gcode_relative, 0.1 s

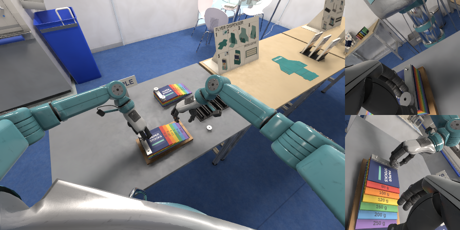R 479 46 118, 0 0 -100, -13 99 0, 39, tips 15 20 124, 21 74 126, 4 74 125. L 383 222 80, 0 0 -100, 43 90 0, 29, tips 16 -25 124, 21 -68 125, 4 -69 125. Base. Camera 104 16 637, 60 13 -79, 21 -98 0

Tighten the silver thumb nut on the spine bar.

T1 G91 G1 X0.0 Y0.0 Z0.0 A0.0 B0.0 C0.0 S39.6
T2 G91 G1 X0.0 Y0.0 Z0.0 A0.0 B-0.2 C11.7 S29.6
